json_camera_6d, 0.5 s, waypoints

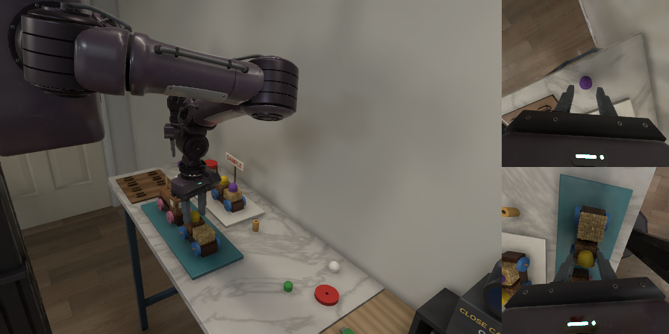R -154 130 909, -4 90 43, -64 31 -70, 42. L -284 -54 1348, -4 90 44, 99 0 11, 41. Base. Camera 604, 4 -90 -43
{"right": {"position": [-0.154, 0.130, 0.909], "rotation": [0.767, 0.307, -0.563, -0.640, 0.306, -0.705], "gripper": 0.042}, "left": {"position": [-0.284, -0.054, 1.348], "rotation": [-0.096, -0.439, 0.893, 0.994, -0.002, 0.105], "gripper": 0.041}, "base": [0.000, 0.000, 0.000]}

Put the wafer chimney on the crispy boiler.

{"right": {"position": [-0.150, 0.096, 0.893], "rotation": [0.767, 0.308, -0.563, -0.640, 0.308, -0.704], "gripper": 0.042}, "left": {"position": [-0.285, -0.055, 1.348], "rotation": [-0.096, -0.440, 0.893, 0.994, -0.002, 0.106], "gripper": 0.041}, "base": [0.000, 0.000, 0.000]}
